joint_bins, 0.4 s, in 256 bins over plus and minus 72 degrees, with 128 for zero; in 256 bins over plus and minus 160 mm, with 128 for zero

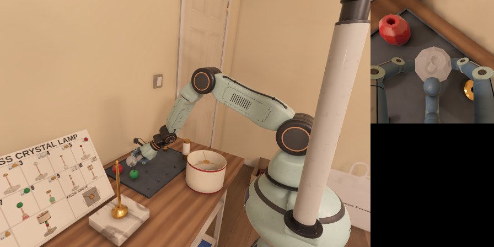R joints 3 61 89 117 25 -36, 686 53 18, 60 33 -73, 26 -94 -22, 48, tips 0 -37 139, 33 20 148, 18 -10 95. Torso joints 321. Base. Camera 13 726 612, 46 -81 -35, -86 -51 7

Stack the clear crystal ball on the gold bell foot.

128 127 129 127 128 129 60 128 127 126 127 127 127 128 128 127 128 128 128 128
